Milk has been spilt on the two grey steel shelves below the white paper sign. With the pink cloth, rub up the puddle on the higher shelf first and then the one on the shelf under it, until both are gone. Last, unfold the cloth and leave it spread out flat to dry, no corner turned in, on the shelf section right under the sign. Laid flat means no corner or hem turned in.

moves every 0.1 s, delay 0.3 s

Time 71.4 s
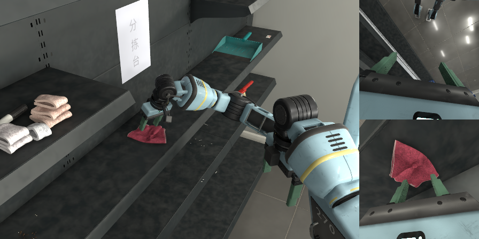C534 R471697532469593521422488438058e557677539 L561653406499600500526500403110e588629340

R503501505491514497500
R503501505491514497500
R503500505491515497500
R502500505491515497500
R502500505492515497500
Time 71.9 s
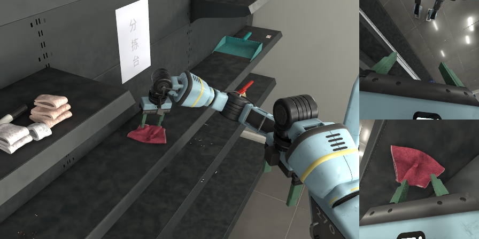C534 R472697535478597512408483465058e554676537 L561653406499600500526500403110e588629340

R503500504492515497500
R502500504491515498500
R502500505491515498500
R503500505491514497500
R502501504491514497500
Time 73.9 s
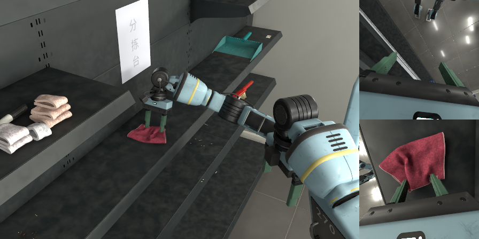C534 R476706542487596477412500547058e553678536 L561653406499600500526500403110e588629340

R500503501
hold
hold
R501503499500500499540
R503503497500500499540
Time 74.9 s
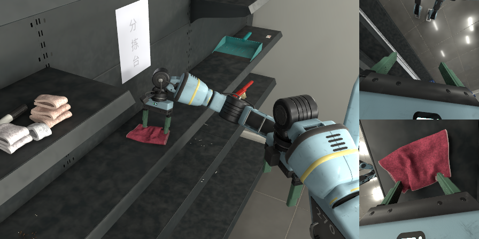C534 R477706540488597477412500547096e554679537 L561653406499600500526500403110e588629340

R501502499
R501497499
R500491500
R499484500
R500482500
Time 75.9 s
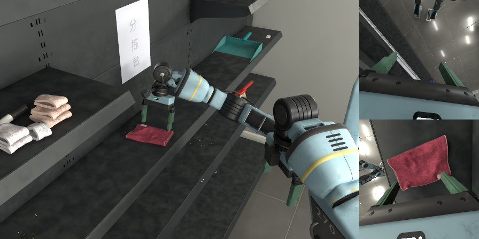C534 R478700539488597477412500547108e554677537 L561653406499600500526500403110e588629340

R500497501504492502460
R499496502506488502460
R499496502507486502460
R499497502508485503460
R499497502508484503460
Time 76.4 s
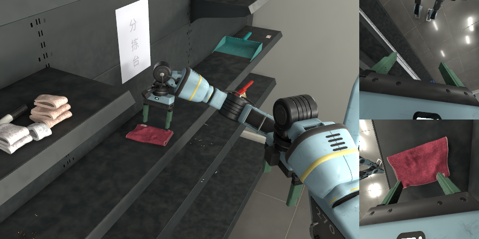C534 R478699539488597480408497539082e554676536 L561653406499600500526500403110e588629340

R499498503508484503467
R499499502508484503500
R499500502509484503500
R500500502508484503500
R500500502508484503500
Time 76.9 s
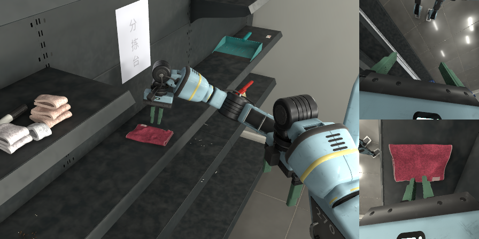C534 R477697541487599491401488510013e554675536 L561653406499600500526500403110e588629340

R499500502508484503500
R499501501508484503500
R500502501508484503500
R500502502508484503500
R499502502508484503500
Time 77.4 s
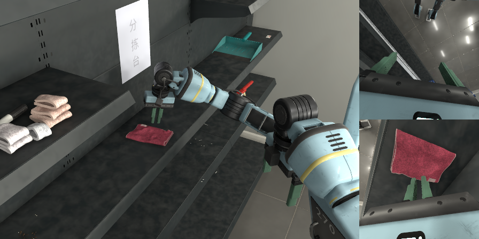C534 R477697542483599502404484477013e556676538 L561653406499600500526500403110e588629340

R499502501508484503500
R499503501508484503500
R500503502508485502500
R499502501508485503500
R499502501508484503500
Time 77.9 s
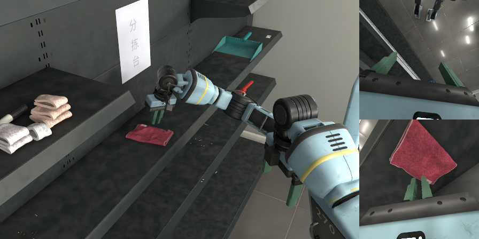C534 R477698542476596511417485447013e559678542 L561653406499600500526500403110e588629340

R499502501508484503500
R499502501508484503500
R500502500508484503500
R500502501507486502500
R499502501506489502500
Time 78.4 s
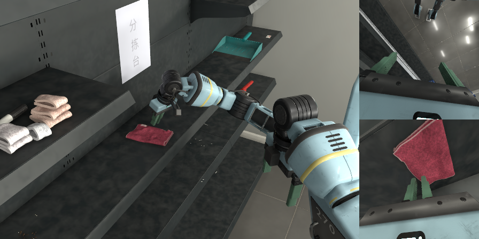C534 R476699543467593517437492423013e564679545 L561653406499600500526500403110e588629340

R499502500504491502500
R500501500503494501500
R500500500502497500500
hold
hold
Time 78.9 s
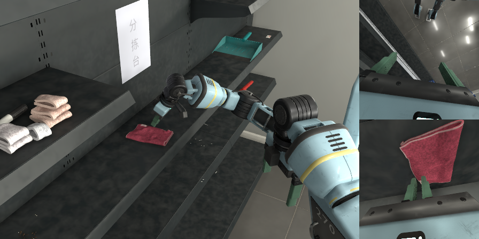C534 R476700543459589519457499410013e568681548 L561653406499600500526500403110e588629340

hold
R499504500499500500500
R498508501
R498511501
R498511501
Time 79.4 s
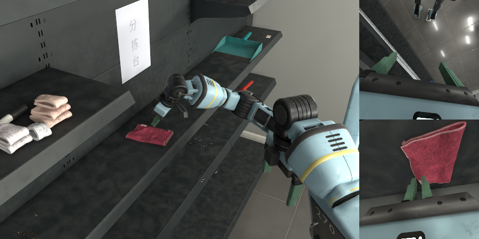C534 R476700543459589519458500409013e568681549 L561653406499600500526500403110e588629340

R499509500
R500506500
R500503500
hold
hold
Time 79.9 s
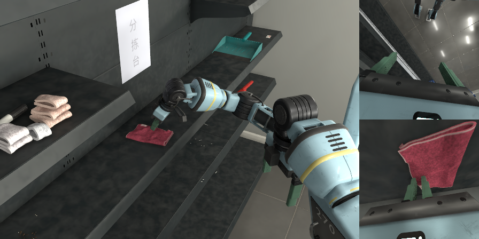C534 R475706544459589519458500409013e569682549 L561653406499600500526500403110e588629340

hold
hold
hold
R500500500
hold
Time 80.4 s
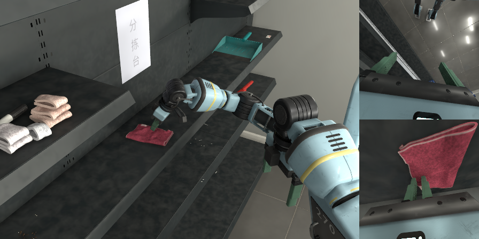C534 R475706544459589519458500409013e569682549 L561653406499600500526500403110e588629340

hold
R500501500500500500494
R500501500500500500494
R500500500500500500495
hold
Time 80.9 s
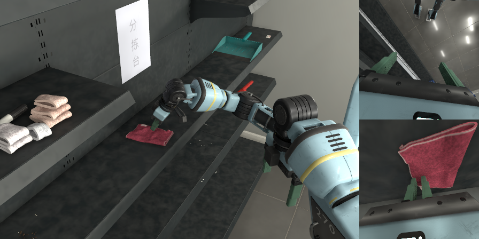C534 R475706544459589519458500409013e569682549 L561653406499600500526500403110e588629340

hold
hold
hold
R500501501
hold
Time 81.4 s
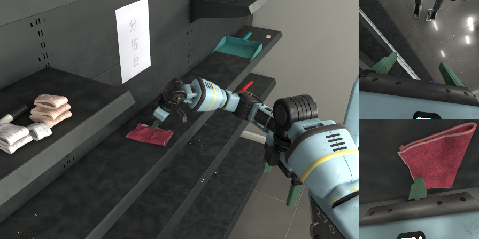C534 R475706544459589519458500409000e569682549 L561653406499600500526500403110e588629340

hold
hold
hold
hold
hold
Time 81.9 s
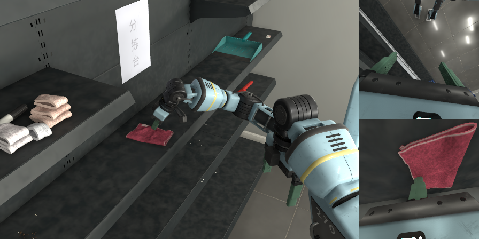C534 R475706544459589519458500409000e569682549 L561653406499600500526500403110e588629340

hold
hold
hold
hold
hold
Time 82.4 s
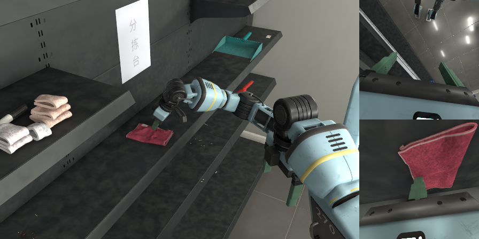C534 R475706544459589519458500409000e569682549 L561653406499600500526500403110e588629340

hold
hold
hold
hold
hold
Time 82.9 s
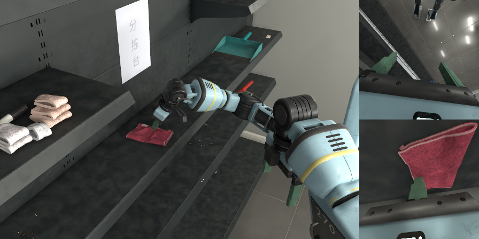C534 R475706544459589519458500409000e569682549 L561653406499600500526500403110e588629340

hold
hold
hold
hold
hold
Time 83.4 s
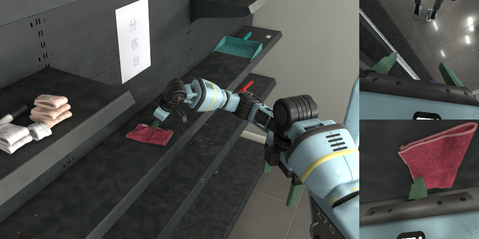C534 R475706544459589519458500409000e569682549 L561653406499600500526500403110e588629340

hold
hold
hold
hold
hold
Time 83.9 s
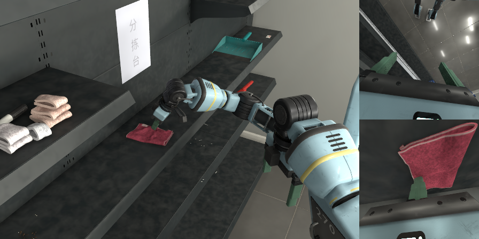C534 R475706544459589519458500409000e569682549 L561653406499600500526500403110e588629340

hold
hold
hold
hold
hold
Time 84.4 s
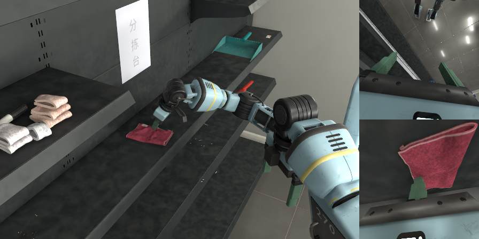C534 R475706544459589519458500409000e569682549 L561653406499600500526500403110e588629340

hold
hold
hold
hold
hold
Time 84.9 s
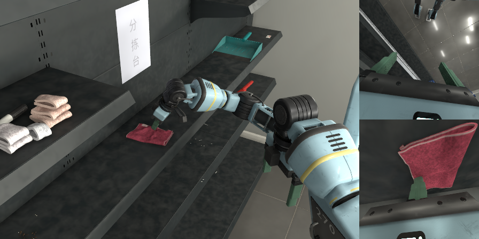C534 R475706544459589519458500409000e569682549 L561653406499600500526500403110e588629340

hold
hold
hold
hold
hold
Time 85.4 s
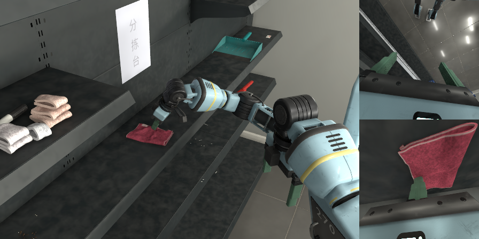C534 R475706544459589519458500409000e569682549 L561653406499600500526500403110e588629340

hold
hold
hold
R499496500500500500516
R498492500
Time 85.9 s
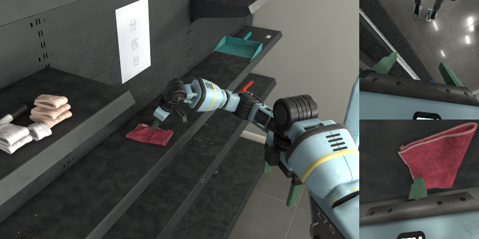C534 R475706544459589519458500409000e569682549 L561653406499600500526500403110e588629340

hold
R500500499
R500505499
R500508500
R500507500
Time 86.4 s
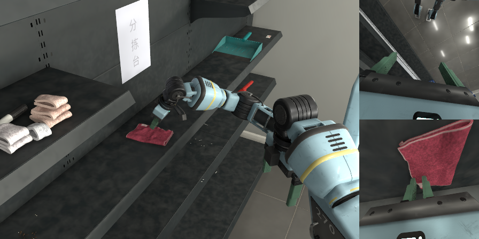C534 R475704544459589519458500409016e568682549 L561653406499600500526500403110e588629340

hold
hold
hold
hold
hold
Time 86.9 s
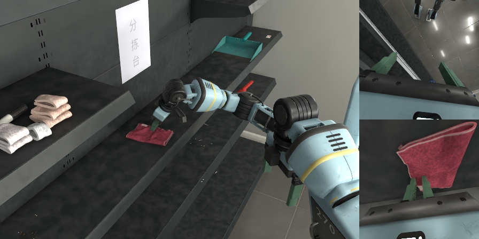C534 R475706543458589519458500409016e569682549 L561653406499600500526500403110e588629340

hold
hold
R500501501
hold
hold
